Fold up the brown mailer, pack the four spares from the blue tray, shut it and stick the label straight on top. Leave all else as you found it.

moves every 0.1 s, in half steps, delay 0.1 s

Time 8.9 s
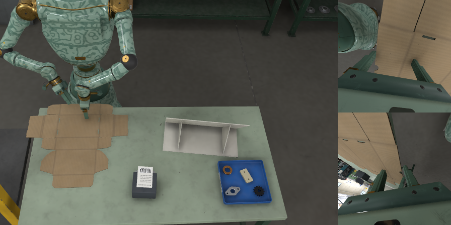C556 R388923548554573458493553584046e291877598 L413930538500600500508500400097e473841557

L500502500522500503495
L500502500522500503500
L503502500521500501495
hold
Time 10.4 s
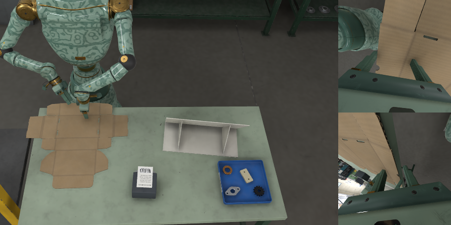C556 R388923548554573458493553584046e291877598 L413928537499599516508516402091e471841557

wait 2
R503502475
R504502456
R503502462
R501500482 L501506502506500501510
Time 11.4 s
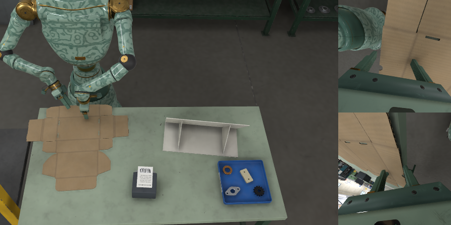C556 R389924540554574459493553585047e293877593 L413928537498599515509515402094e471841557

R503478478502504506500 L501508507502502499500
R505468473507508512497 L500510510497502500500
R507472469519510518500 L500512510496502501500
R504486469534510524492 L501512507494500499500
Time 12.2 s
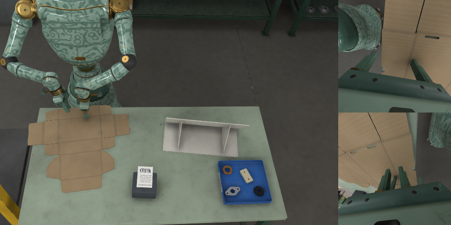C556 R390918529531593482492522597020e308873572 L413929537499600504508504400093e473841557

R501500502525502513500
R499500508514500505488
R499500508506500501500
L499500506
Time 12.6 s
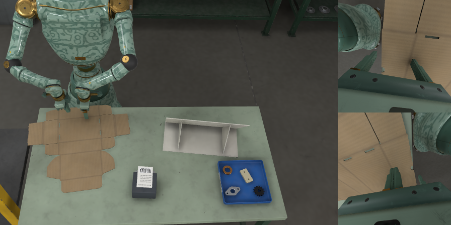C556 R390918529521598501491501600000e315869564 L413929537499600504508504400094e473841557

L502472503501500502500
L504438502498500504500
L506414498498502507500
L509406493496502508477
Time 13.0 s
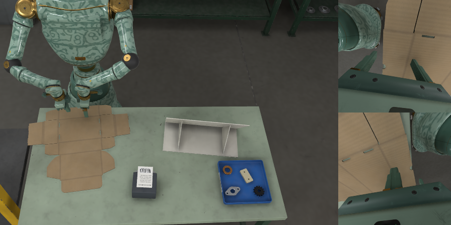C556 R390919529521598502492500600000e315869564 L413923537498600503508504400093e476837557

L530422477490502516500
L554446462483504524460
L571466452481504530470
L576482445481504530467
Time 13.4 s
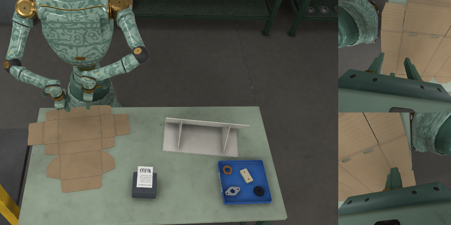C556 R390919529521598502492500600000e315869564 L420907532486599495506496400048e491829560

L577494440478504530500
L573500438479504529485
L571510432481504528500
L564522427481504525500
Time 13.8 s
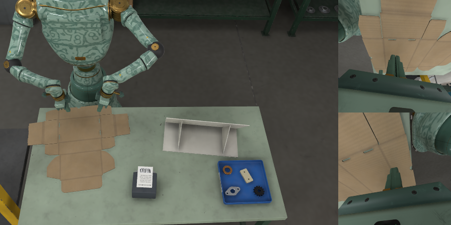C556 R390918529521598501492500600000e315869564 L436904520464592482505483402000e508833574

L555534424483502521500
L546542423488502517500
L541548422488502514500
L538550422488502514500
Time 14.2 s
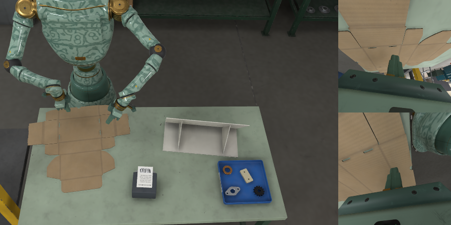C556 R390918529521598501492500600000e315869564 L449911503449582474506473404000e509842578

L534546430490500513500
L528540442493500511500
L514524466495500507500
hold
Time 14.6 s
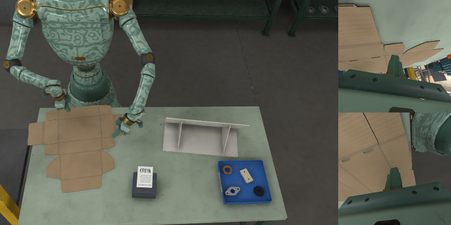C556 R390919529521598501492500600000e315869564 L457921488441575469507467406000e495852572

L497500500
hold
hold
hold
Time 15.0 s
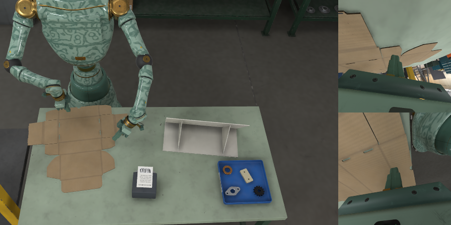C556 R390918529521598501492500600000e315869564 L457922487441574468508466406000e492853571

R498500501 L498498501
R498500504 L497498502
L497498500
hold
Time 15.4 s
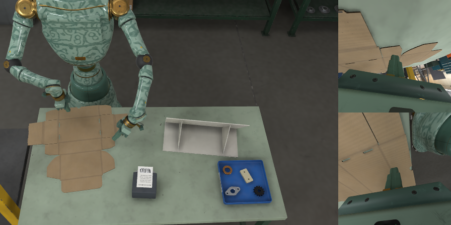C556 R390919529521598501492500600000e315869564 L457922487441574468508466406000e492853571

hold
R500498500
R512506496492496493500 L497486512500500497510
R533518490476490483500 L487462533502498493508e561466523
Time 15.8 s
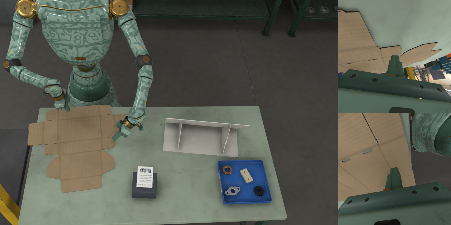C556 R390919529522598501491501600000e315869564 L457922487441574468508466406000e492853571

R547526486465484474500 L474460561507496487525e577446526
R552526485458482469500 L455480591514496476500e560440519
R545530485462484474500 L443496608519494470540
R528530491474490483500 L440500611518494468500
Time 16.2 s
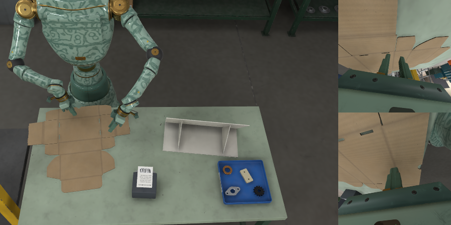C556 R400925526540590481483527595000e315875572 L450916502453584472506471404040e506844576

R516526495484494490500 L441502612520494467520
R506512498 L442500611520492467500
R502502496 L444498610520492467520
R501500492 L444498610520494464500
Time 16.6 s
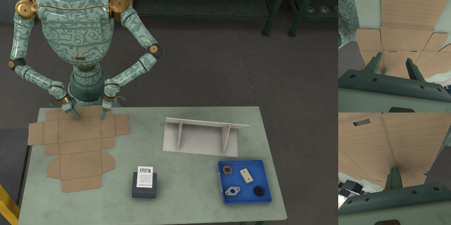C556 R403929525546585475481538591000e315879576 L437916526476595482507483402081e506835573

R504500482 L446498603518494465514
R505502473 L452498588516494472500
R503500472 L468498563512496480500
R505500473 L487500528
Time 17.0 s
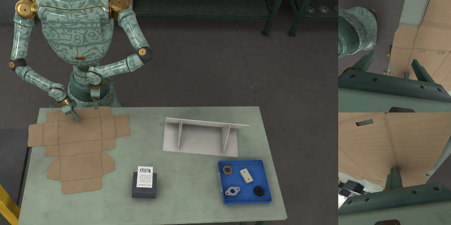C556 R404929521546585475481538591000e317878575 L426915546498600493509493401100e494832563

R504500479 L497500505502500496500
R505500486
hold
hold
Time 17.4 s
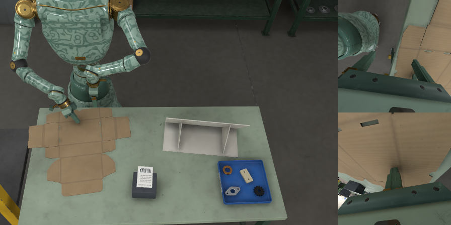C556 R404929517546585475481537591000e319877572 L425915548501600495510495401100e490832561

R500500500
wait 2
R502500493
R503502488
R503502485
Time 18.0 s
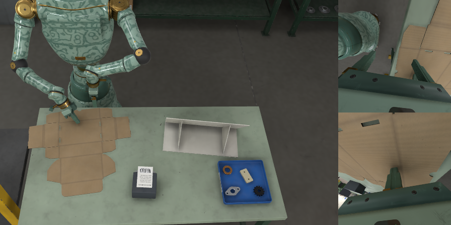C556 R405929516546585474481538591000e319877572 L425915548501600495509495401100e490832561

R501496489499502498510
R492474509498502497508
R480450539495502497521
R463448572491502495500
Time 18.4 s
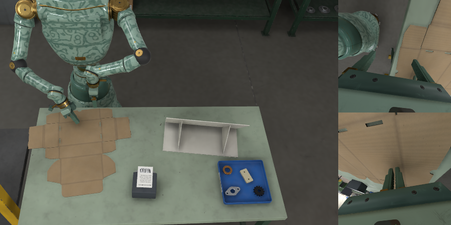C556 R404925516547584473483539590006e318876572 L425915548501600495509495401100e490832561

R451458599488504491528 L497498502
R445464612487504490500e409510589 L479502499
R445466612487504490510e414502595 L458506495
R449468601488504491500e424492588 L449508494
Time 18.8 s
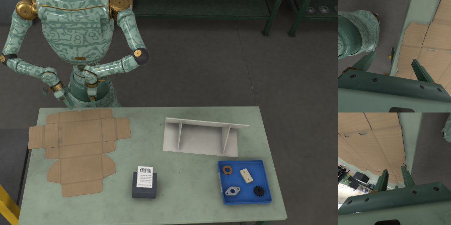C556 R393916537551578464488548587046e301878585 L422916548501600495509495401100e488832560

R460472582491502492500e440484572 L452508494
R479484547 L472504497
R494494518499500498500
hold
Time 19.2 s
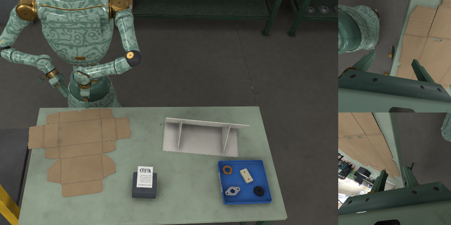C556 R385911551554573459492553584046e288875600 L414917547501600495509495401100e479834557

R501500502
hold
hold
L501500502
L503500500
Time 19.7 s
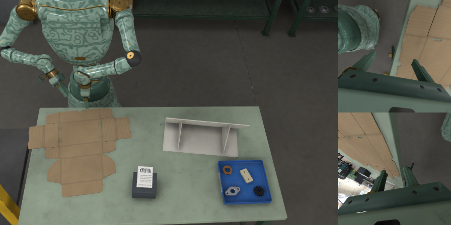C556 R385911551554573459492553584046e288875601 L414917547501600495509495401100e479834557

hold
hold
hold
B502499501
B506496505
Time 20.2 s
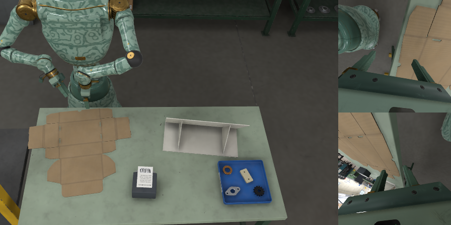C556 R385911551554573459492553584046e288875601 L414917547501600495509495401100e480834557

B512493510
B518489514
B522487516
B525486518
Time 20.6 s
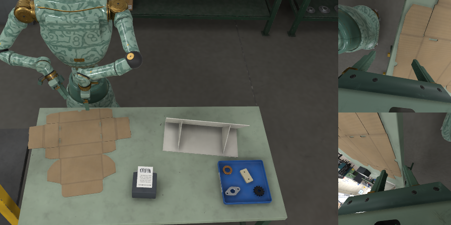C556 R385911546555573460490553584046e286875593 L414917542501600494512494401100e479834554

B525486519
B522487517
B519488515
B514491511
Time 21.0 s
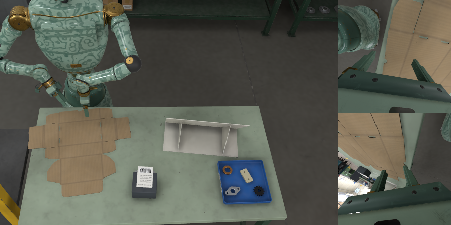C556 R385911535557573464485553584046e284875576 L415917532501600495517495402100e479834548

B508496506
hold
hold
hold
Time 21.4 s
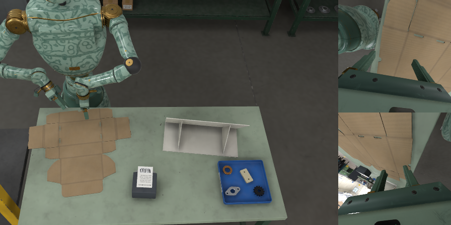C556 R386911530558573465484553583046e284875569 L415917528501600495520495402100e479834546

hold
hold
hold
hold
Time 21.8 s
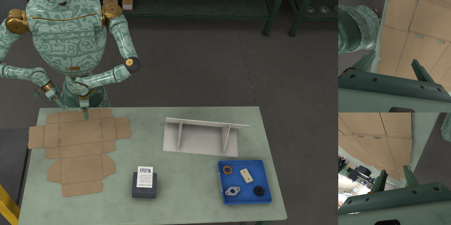C556 R386911530558573465484553583046e284875569 L415917528501600495520495402100e479834546

hold
R501504502 L501504502
R514528512 L502530506
R526554520 L504556512
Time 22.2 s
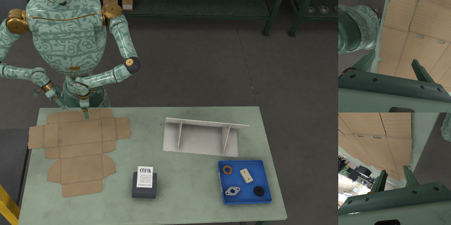C556 R386911531558573465484553583046e284876570 L415918529501600495519495402100e479835546

R522562518 L503558510
R513554513 L502546503
R506532508 L503526488
R501510502 L504508476
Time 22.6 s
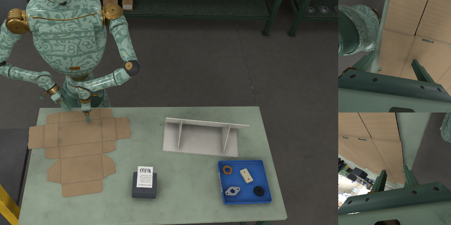C556 R390923534558573465484553583046e288880574 L416929530502600495519495402100e477842548

L504508479501500502500
L501512492506500501495
L501512494503500500500
L500514497504500502500
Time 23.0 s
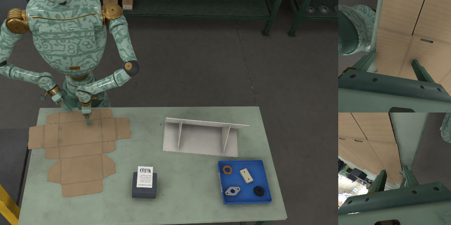C556 R391924535558573465484553583046e289880575 L416930528501600498519498402100e477843548

L502512499510500503500
L502508499517500502495
L503506498521500504500
L503504498522500503500
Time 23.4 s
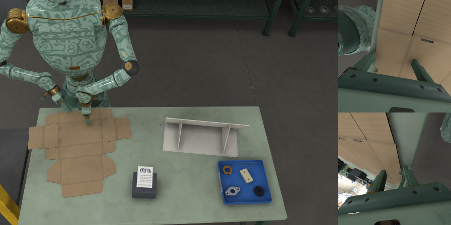C556 R390924535558573465484553583046e289880575 L416930527500600501519501402098e477843548

L503504498522500503500
L502504499521500504495
L502508499515500503500
hold
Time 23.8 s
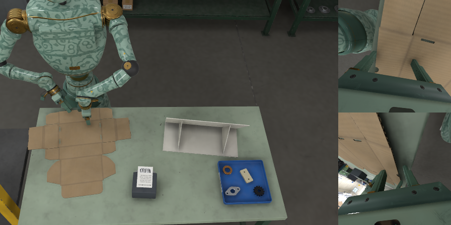C556 R390924535558573465484553583046e289880575 L416928527498599513519513403095e476842547

hold
L501510502506500501495
hold
R500500497
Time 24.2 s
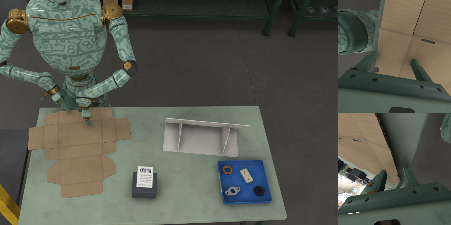C556 R390924535558573465484553583046e289880575 L416928527498599514519515403094e475842547

R502500496
hold
hold
hold
R501502479500502500500 L503510500506500501508
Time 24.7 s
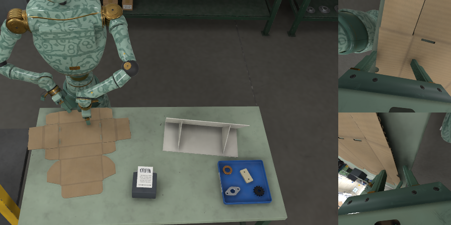C556 R391924534558573465484553583046e289881574 L416928527498599514519515403094e475842547

R503502462
R504502469 L503508500
R502502483 L503506500506500501510
R502500486 L501506502507500502503
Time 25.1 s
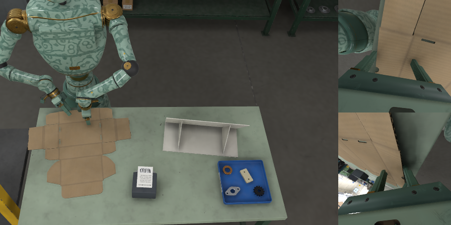C556 R391925529558573464484553583046e290880571 L416928527498599514519514403093e476842547

R503498485
R504494482
R506488478
R504478476502504506500 L499508511502500499500
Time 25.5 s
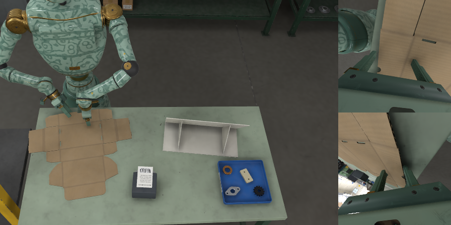C556 R391925527558574465484553584047e291880569 L416928526497599515519515403097e476842547

R505470473505508513497 L499512511499500498500
R508474468516512520500 L500512510497502500500
R510482464530512525491 L499512511496502501500
R510490464538510529500 L499514508494500499500
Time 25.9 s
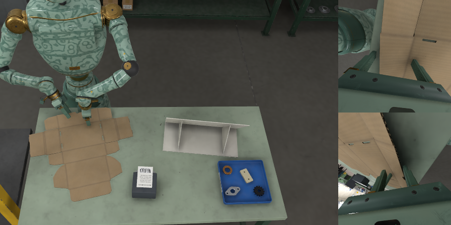C556 R392921522549581468483545588045e296881563 L416928526499600510519510402097e476842547

R510496467542508531483 L499512508494500499500
R506498475541506529500
R505498483533504525491
R502500496522502516500
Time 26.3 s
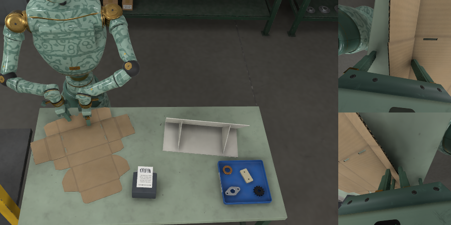C556 R393920516528596493481513597021e311878547 L417929526500600502520502402097e477842548

R499506506513502507491
R498508507507504502491
R499508506506504501491 L497502510
L499474508504502502500
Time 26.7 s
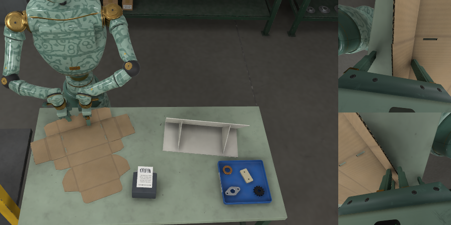C556 R394919516521598502480502598017e316875543 L417929526499600503520503402097e477842548

L502440506501502504500
L504414499498502507500
R498508504504502499493 L509406495496502508477
R498506504503502500493 L532420483490502513500
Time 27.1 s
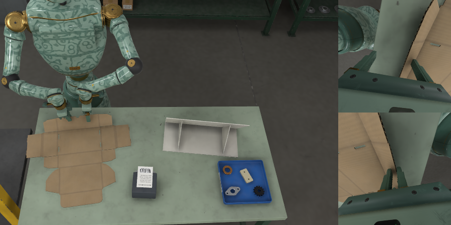C556 R394919516520598503480501598014e316875543 L417918527496600502519502402096e481836547

R498506504503502500493 L555442470483504521460
L573466460478504527469
L584482455475504530471
L584492452475506530500
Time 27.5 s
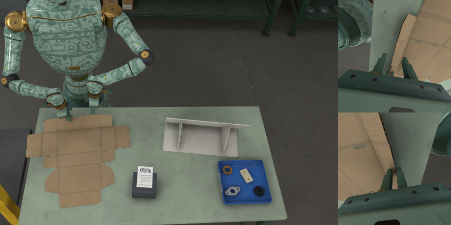C556 R394919516521598502481502598013e316875543 L427905521482598490517493402042e498830557

L582498446475506527484
L577510440479504524500
L572522436480502523500e518518536
L563534431482502519500
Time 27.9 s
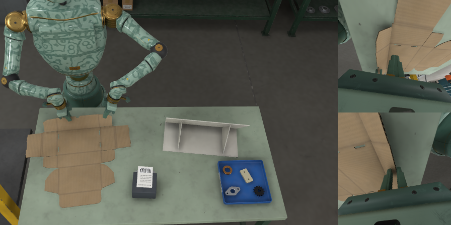C556 R394919516521598502481502598013e316876543 L445905509462589475515479403000e512834574

L553542428484502515500
L549548426487502513500
L547548427487502513500
L542544434489502511500
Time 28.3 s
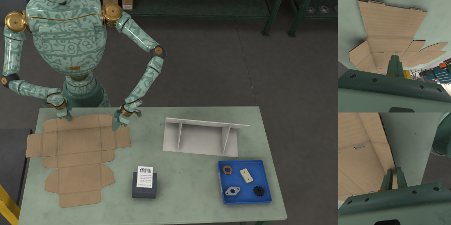C556 R394919516521598502481502598013e316875543 L458914494451580466516471406000e509841574

L535540444490500510500
L518524468
L503508490
hold
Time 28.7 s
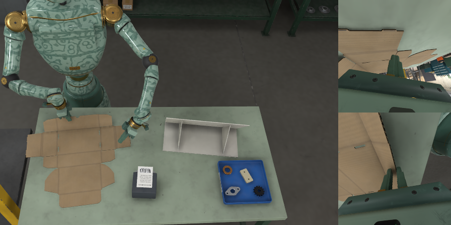C556 R394919516521598502481502598013e316875543 L466921483445574462518466408000e500851570

L497500500
L493498498
L465488494
L431478490504500499500
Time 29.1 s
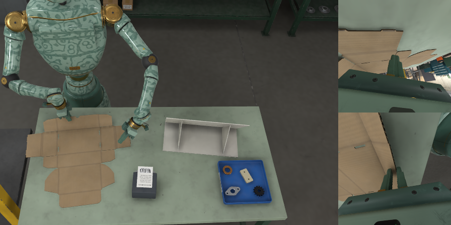C556 R394919516521598502481502598013e316875543 L465921483445574462518465408000e500851569

L403486490509500495500e478476459
L389500488514498492500
L387508489515498490500
L389510491515498490500
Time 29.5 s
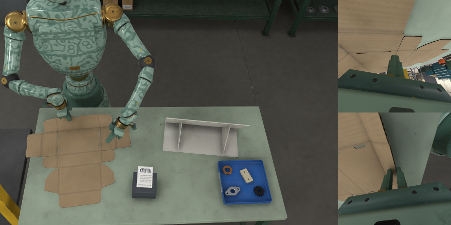C556 R394919516521598502481502598013e316875543 L446919480448578466518471406000e495847562

L407522492513498490500
L427534494509498493500
L459540496
L487540500
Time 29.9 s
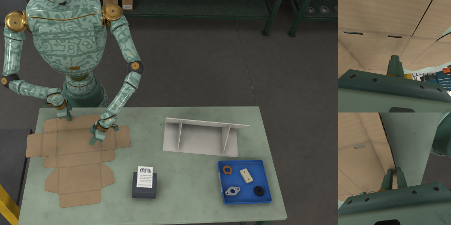C556 R394919516521598502481502598013e316875543 L426924478454584473517479404000e480848552

L501524502
R500506503506502501510
R500506497506502501506
R503504490504504502509
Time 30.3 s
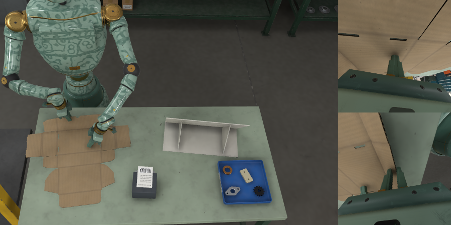C556 R394919516521598502481502598015e316875543 L424929478454584473518479404000e477851552

R504496482
R504494482
R501492479
R501488476
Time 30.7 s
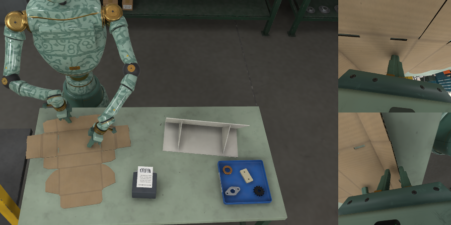C556 R394919514520598504482500598025e317874542 L424929478454584473518478404000e477851552

R502488473
R503492472499500498495
R504498469
R501504469500502500494
